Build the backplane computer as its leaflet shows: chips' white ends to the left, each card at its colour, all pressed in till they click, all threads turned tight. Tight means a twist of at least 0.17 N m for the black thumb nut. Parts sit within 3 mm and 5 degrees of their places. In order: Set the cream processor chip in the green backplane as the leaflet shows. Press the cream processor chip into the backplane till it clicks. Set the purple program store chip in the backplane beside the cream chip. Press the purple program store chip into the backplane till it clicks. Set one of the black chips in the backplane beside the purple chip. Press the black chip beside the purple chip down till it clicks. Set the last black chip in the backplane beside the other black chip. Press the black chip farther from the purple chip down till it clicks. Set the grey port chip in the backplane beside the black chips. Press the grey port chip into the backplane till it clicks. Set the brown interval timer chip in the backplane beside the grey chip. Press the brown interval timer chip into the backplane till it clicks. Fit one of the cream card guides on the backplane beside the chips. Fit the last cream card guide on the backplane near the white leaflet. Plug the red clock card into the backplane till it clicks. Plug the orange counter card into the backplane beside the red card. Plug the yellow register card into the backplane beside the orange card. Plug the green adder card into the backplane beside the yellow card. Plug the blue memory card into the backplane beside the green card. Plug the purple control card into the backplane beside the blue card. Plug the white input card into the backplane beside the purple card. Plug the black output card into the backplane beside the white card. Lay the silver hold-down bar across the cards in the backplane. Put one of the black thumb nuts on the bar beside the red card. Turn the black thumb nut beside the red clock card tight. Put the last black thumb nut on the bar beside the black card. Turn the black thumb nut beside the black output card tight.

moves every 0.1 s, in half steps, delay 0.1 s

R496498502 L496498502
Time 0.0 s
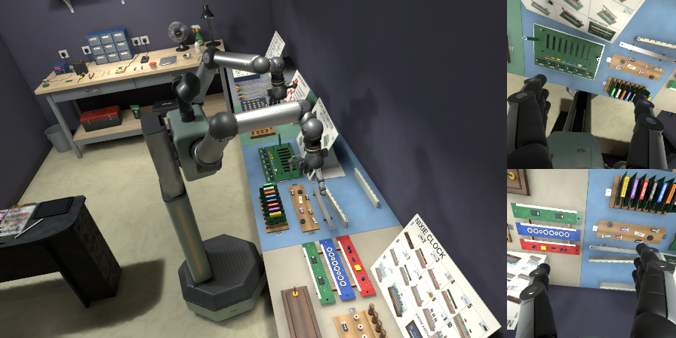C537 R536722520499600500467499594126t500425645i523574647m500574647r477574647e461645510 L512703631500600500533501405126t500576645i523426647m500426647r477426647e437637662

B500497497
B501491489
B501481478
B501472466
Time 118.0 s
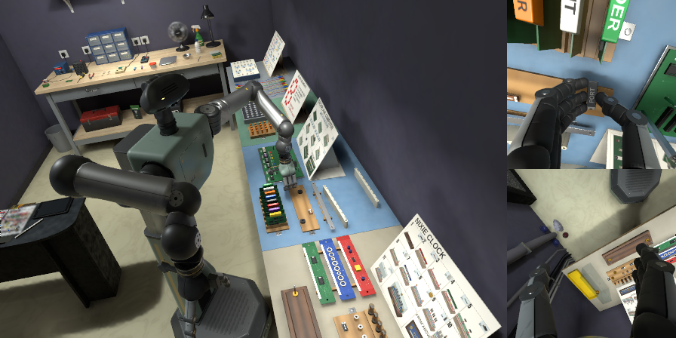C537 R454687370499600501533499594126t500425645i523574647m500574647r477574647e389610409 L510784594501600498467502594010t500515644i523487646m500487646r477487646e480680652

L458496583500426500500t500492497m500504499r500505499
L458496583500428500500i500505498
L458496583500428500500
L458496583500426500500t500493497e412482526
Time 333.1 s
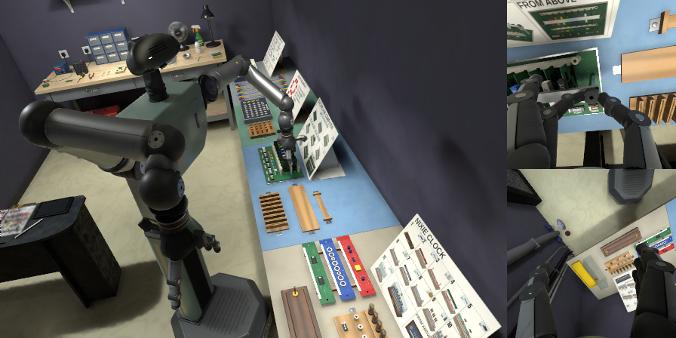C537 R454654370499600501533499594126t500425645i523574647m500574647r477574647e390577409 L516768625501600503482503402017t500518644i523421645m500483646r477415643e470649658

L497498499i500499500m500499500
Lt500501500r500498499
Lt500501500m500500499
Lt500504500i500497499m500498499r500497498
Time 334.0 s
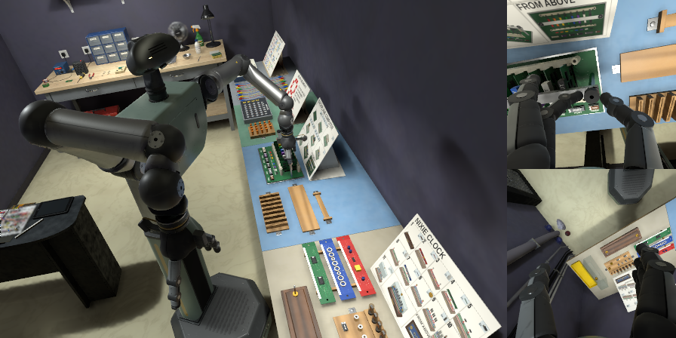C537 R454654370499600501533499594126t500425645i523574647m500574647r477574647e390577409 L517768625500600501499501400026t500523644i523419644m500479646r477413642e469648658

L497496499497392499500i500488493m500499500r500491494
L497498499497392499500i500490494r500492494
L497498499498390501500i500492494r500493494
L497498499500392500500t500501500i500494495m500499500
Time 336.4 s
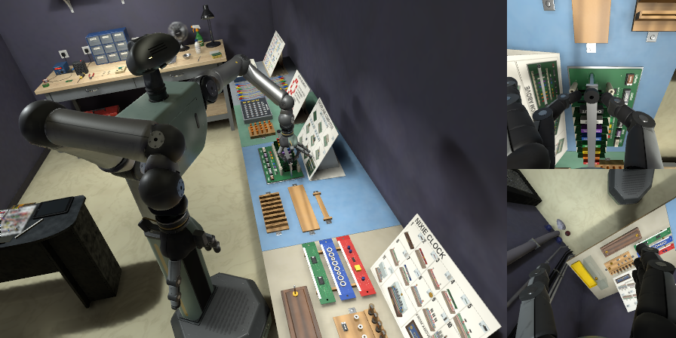C537 R454654370499600501533499594126t500425645i523574647m500574647r477574647e390577409 L517767624500600500401500484029t500524644i523397629m500477646r477397629e469648658

L498500501500424500500t500491500m500509500
L498502501500466500500t500497499i500501501m500506498r500501501
Lt500490497i500505504m500515494r500503503
L497502499t500483493i500506505m500526487r500506505
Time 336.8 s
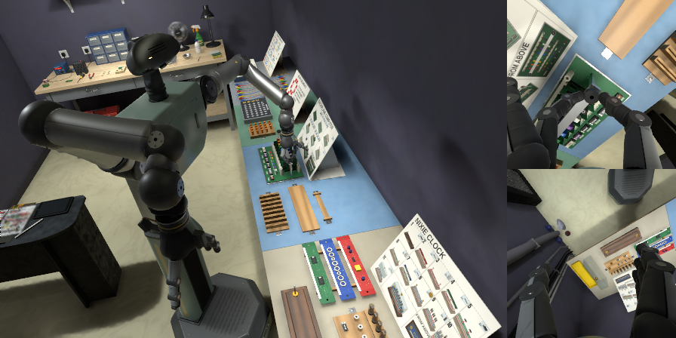C537 R454654370499600501533499594126t500425645i523574647m500574647r477574647e390577409 L517767625500600500424500435020t500520645i523398629m500483647r477397629e469648658

L497502499500532500500t500481492i500506505m500528486r500506505
L497502499500576500500t500480492i500506505m500529486r500506505
L497500499502602499500i500506505r500506505
L497500499502608499500i500507505r500507505
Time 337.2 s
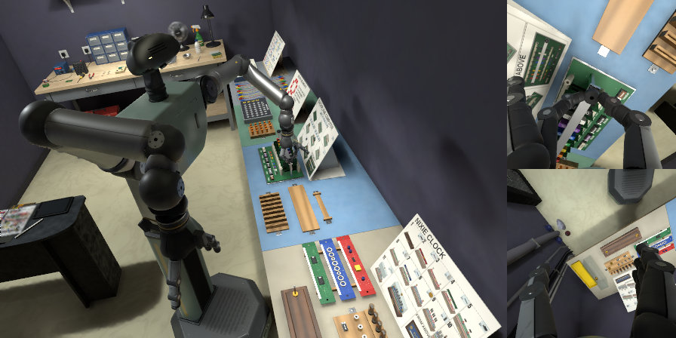C537 R454654370499600501533499594126t500425645i523574647m500574647r477574647e390577409 L517768625500600500410500457017t500519644i523404634m500484645r477403634e469648658

L497500499502608499500i500507504r500507505
L498500501500608500500i500507504r500507504
L498500501500608500500i500507504r500507504
L499500498502610499500i500507504r500506504
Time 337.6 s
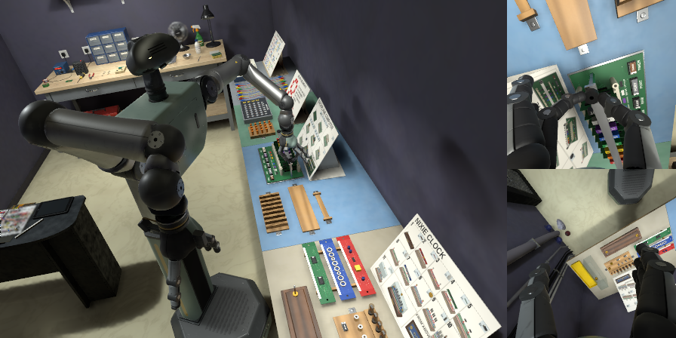C537 R454654370499600501533499594126t500425645i523574647m500574647r477574647e390577409 L517768624500600499406501535017t500518644i523412640m500484645r477411640e469648658

L499500498502608499500i500507503r500506503
L499500498502610499500
L497500499502612499500i500504502m500528486r500502501
L497500499502610499500r500503501
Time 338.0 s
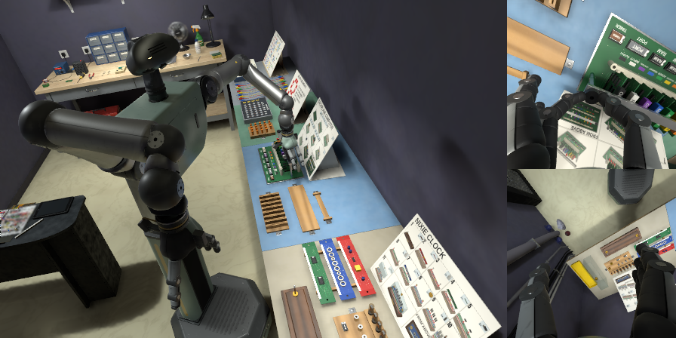C537 R454654370499600501533499594126t500425645i523574647m500574647r477574647e390577409 L517768624500600500461500592017t500519644i523420644m500484645r477419644e469648658

L497500499502610499500
L497500499502610499500
L497500499500610500500
L497500499501610502500
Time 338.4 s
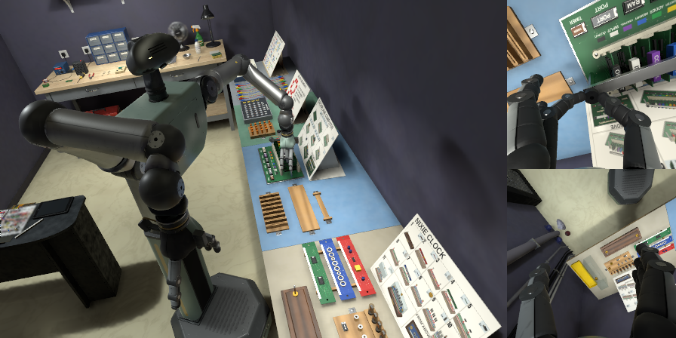C537 R454654370499600501533499594126t500425645i523574647m500574647r477574647e390577409 L516768625501600500540500591017t500519644i523422645m500484645r477422645e469648658

L497500499502608499500
L497500499502612499500
L497500499502608499500
L497500499502610499500
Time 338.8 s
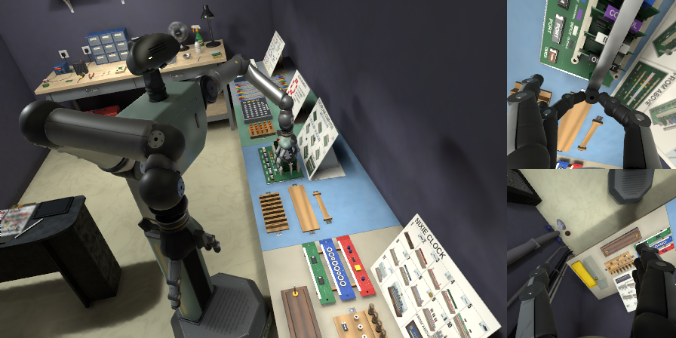C537 R454654370499600501533499594126t500425645i523574647m500574647r477574647e390577409 L516768625500600500594500533017t500519644i523422645m500484645r477422645e469648658

L497500499502610499500
L498500501500608500500
L498500501500610500500
L498500501502610499500
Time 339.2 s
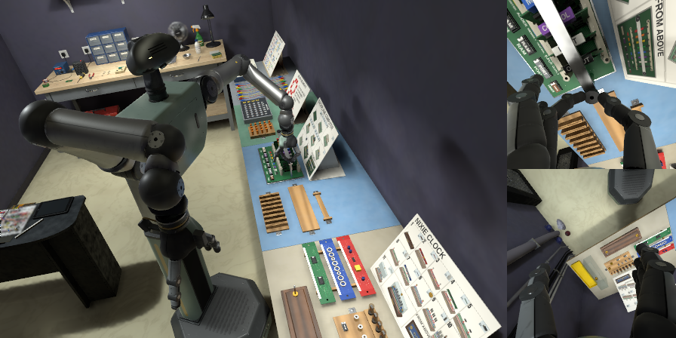C537 R454654370499600501533499594126t500425645i523574647m500574647r477574647e390577409 L517768625500600500589500454017t500519644i523422645m500484645r477422645e469648658

L498500501502608499500
L498500501502608499500
L498500501502608499500
L498500501502606499500t500482492m500525488r500501500
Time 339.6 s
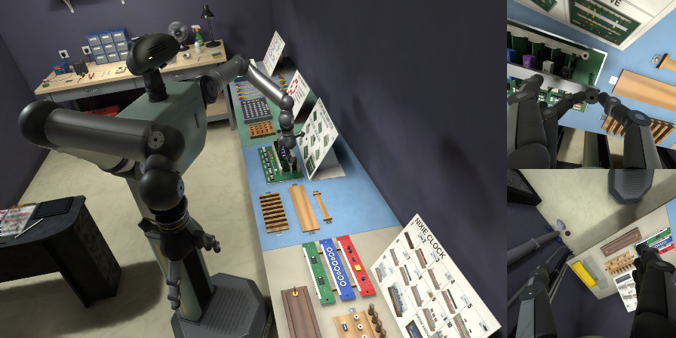C537 R454654370499600501533499594126t500425645i523574647m500574647r477574647e390577409 L517768625500600500527500404017t500519644i523422645m500484645r477422645e469648658

L498500501500580500500t500492497m500512496
L498498501500534500500t500501500m500500501r500499500
L496498502500508500500m500499500r500499500
hold
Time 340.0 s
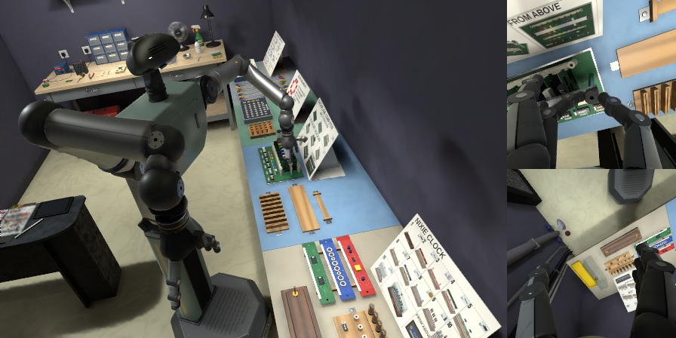C537 R454654370499600501533499594126t500425645i523574647m500574647r477574647e390577409 L517768625500600500473500404019t500519644i523422645m500483646r477422645e469648658

Lt500501500m500500499
L498498501t500501500m500499500
Lt500503500m500497500
L498498501500478500500
L498498501500436500500m500498500
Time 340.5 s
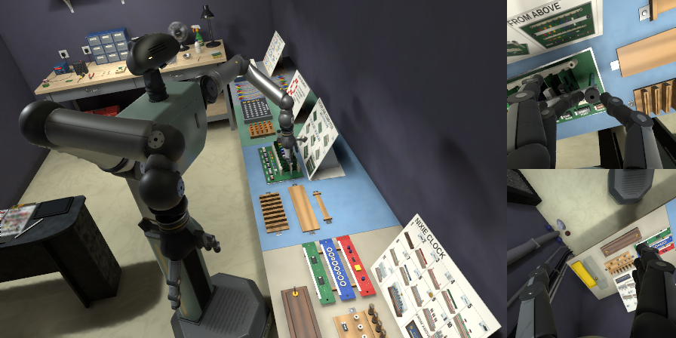C537 R454654370499600501533499594126t500425645i523574647m500574647r477574647e390577409 L517768625500600500474500403024t500522645i523422645m500481646r477421645e469648658

L497496499500404500500i500491495m500498500r500491495
L497496499497392499500i500486492r500486492
L497498499497390499500i500486492
L497498499500392500500i500488492r500488492
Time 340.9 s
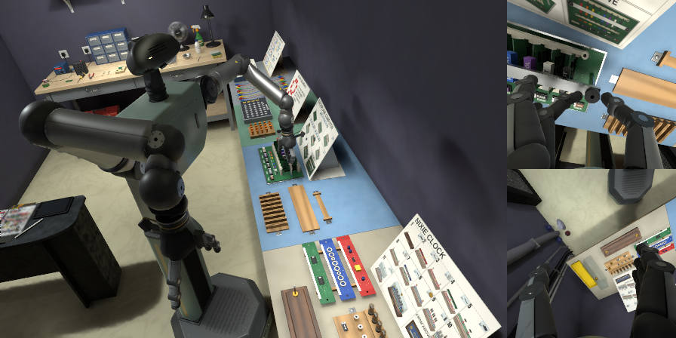C537 R454654370499600501533499594126t500425645i523574647m500574647r477574647e390577409 L516767625500600499543499410028t500524645i523413640m500479646r477412640e469648658

L497498499500390500500t500501500i500489492m500499500r500490493
L497498499498390501500i500491493r500491493
L497500499498392501500i500493495r500494495
L497500499500390500500i500496497r500496497
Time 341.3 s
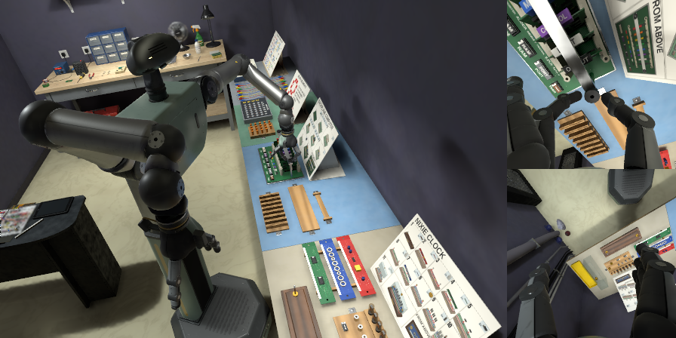C537 R454654370499600501533499594126t500425645i523574647m500574647r477574647e390577409 L517767625500600500595500470029t500524645i523401632m500478646r477401632e469648658

L497498499500392500500i500498498
L497498499497392499500
L497498499497390499500
L499498498498388501500i500498498
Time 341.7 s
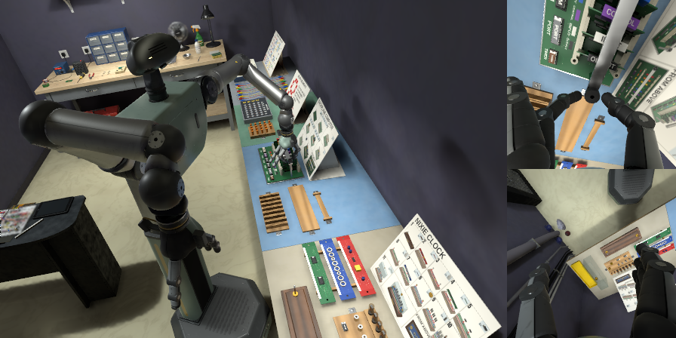C537 R454654370499600501533499594126t500425645i523574647m500574647r477574647e390577409 L516768625500600500587500549029t500525645i523400632m500478646r477397629e469648658

L500498500500392500500i500498498
L500498500500390500500
L497498499498390501500
L497500499498390501500i500498498
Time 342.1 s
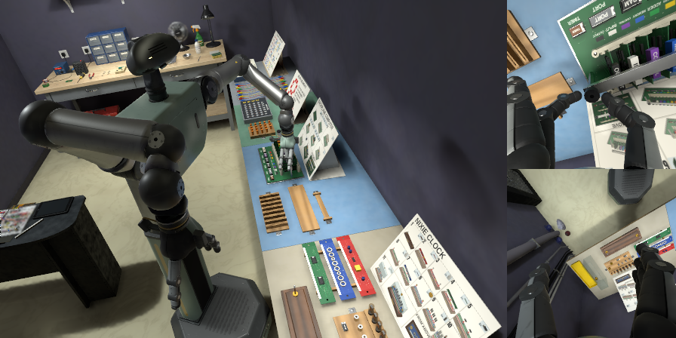C537 R454654370499600501533499594126t500425645i523574647m500574647r477574647e390577409 L517767624500600500524500597029t500525645i523402633m500478646r477398629e469648658

L498500501498390501500i500495495
L498498501497390499500
L498498501499390498500
L497498499500392500500
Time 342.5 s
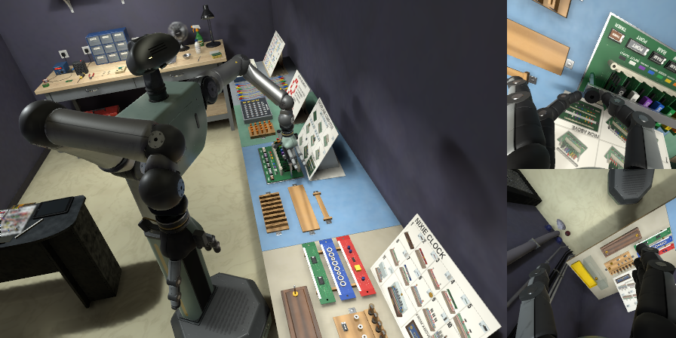C537 R454654370499600501533499594126t500425645i523574647m500574647r477574647e390577409 L517768625500600500445501583029t500525645i523402634m500478646r477398629e469648658

L499498498498392501500
L498498501498390501500
L498498501498390501500t500498500m500502500
L498498501498392501500t500494500m500505500
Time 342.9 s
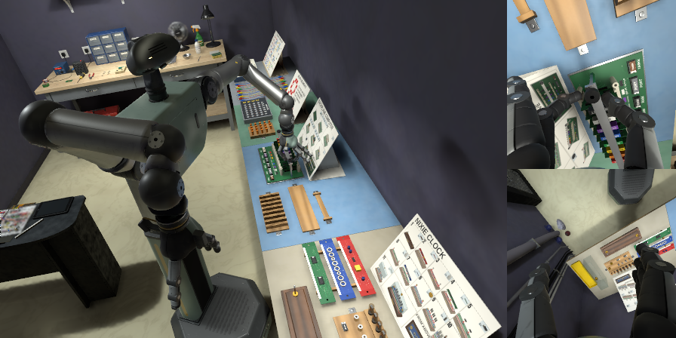C537 R454654370499600501533499594126t500425645i523574647m500574647r477574647e390577409 L517767624500600500402500518029t500525645i523402633m500478646r477398629e469649658

L498500501500410500500t500491500m500509500
L496500502500452500500t500498500i500496496m500503500
L497500499499486498500t500493497i500498498m500511496r500502502
L497502499t500486494i500501500m500522490r500505504
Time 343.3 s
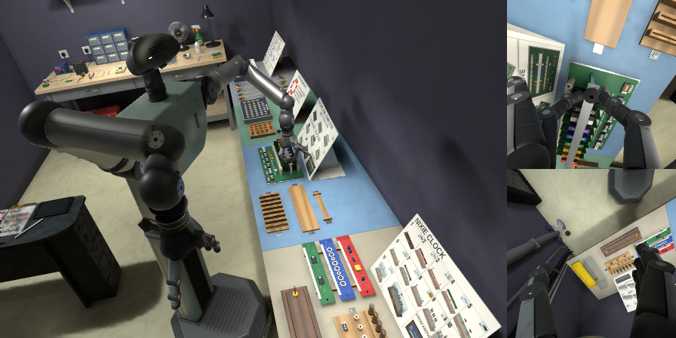C537 R454654370499600501533499594126t500425645i523574647m500574647r477574647e390577409 L517768625500600500406500467021t500520645i523402633m500482647r477398630e469649658

L498502501500520500500t500481491i500503503m500528485r500508506
L497500499502564499500t500482492i500504503m500527486r500507505
L499500498502598499500t500481492i500504503m500528486r500506505
L499498498502608499500m500528487r500507504
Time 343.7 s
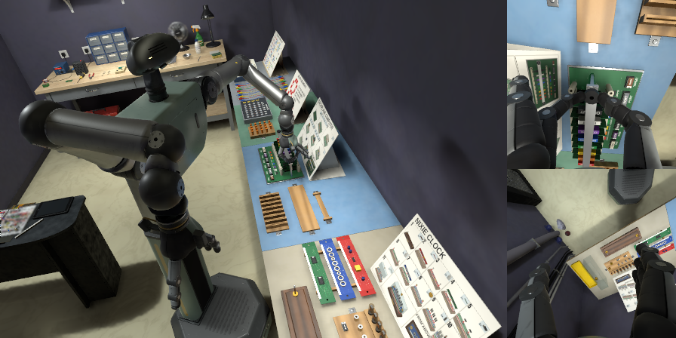C537 R454654370499600501533499594126t500425645i523574647m500574647r477574647e390577409 L517768625501600500400501497017t500519644i523407637m500484645r477406636e469649658

L497498499500610500500i500504503r500507504
L497500499500610500500r500507504
L497500499502610499500i500502501r500507504
L497498499502612499500r500507504
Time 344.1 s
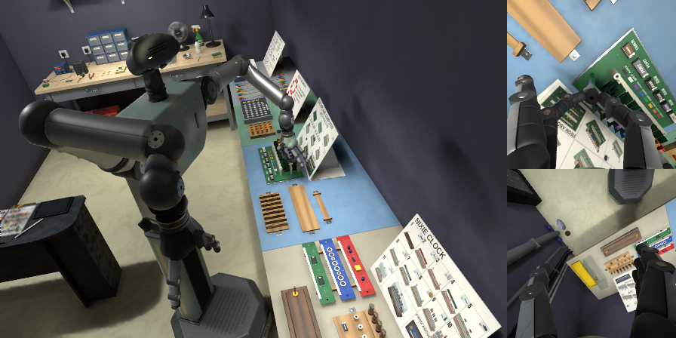C537 R454654370499600501533499594126t500425645i523574647m500574647r477574647e390577409 L517768625500600499429501570017t500519644i523411640m500484645r477413640e469649658

L497498499502612499500r500507504
L497500499502612499500
L497500499502610499500
L497500499502608499500
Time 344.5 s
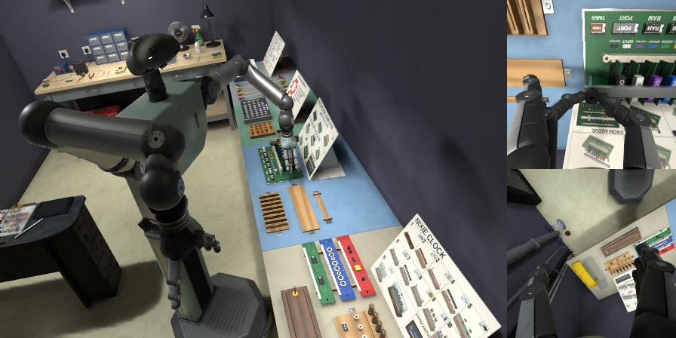C537 R454654370499600501533499594126t500425645i523574647m500574647r477574647e390577409 L517768625501600500503500600017t500519644i523416643m500484645r477420645e469649658

L497500499502610499500
L497498499503608501500
L497498499503608501500
L497500499500612500500
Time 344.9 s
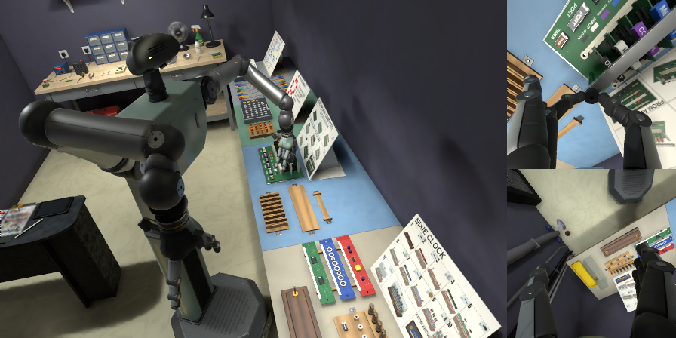C537 R454654370499600501533499594126t500425645i523574647m500574647r477574647e390577409 L517768625500600500575500566017t500519644i523416643m500484645r477421645e469649658

L496500500500610500500
L496498502502608499500
L496500502502610499500
L498500501502610499500
